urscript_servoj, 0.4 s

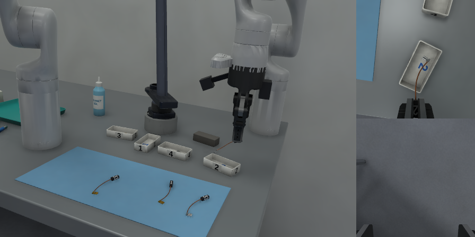R joints -11 30 30 86 -15 68 -137, 486 -569 221, 0 0 -100, 0 -100 0, 85. L joints 38 23 -8 124 6 34 71, 294 95 104, 0 0 -100, -85 53 0, 5. Camera 867 -252 344, -89 32 -32, 31 95 7
servoj([-0.1864, 0.5240, 0.5179, 1.5002, -0.2702, 1.1890, -2.3946]) # right
rq_move(0) # right
servoj([0.6685, 0.3977, -0.1448, 2.1653, 0.0964, 0.5864, 1.2409]) # left
rq_move(241) # left

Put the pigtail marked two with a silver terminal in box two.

servoj([0.6945, 0.4338, -0.1089, 2.1879, 0.0854, 0.5254, 1.1498]) # left
rq_move(255) # left
